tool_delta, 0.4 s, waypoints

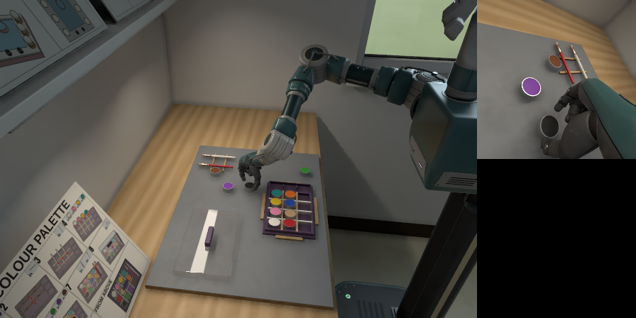R 44 752 941, 0 100 0, -62 0 79, 28, tips 15 17 124, 15 77 125, 6 44 74, -10 41 66, -22 39 60. Base. Camera 798, 1 57 82, 100 -1 0

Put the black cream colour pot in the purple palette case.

R499500510500500501490t500507500i500493500m500500500r500500500l500500500 B500500500
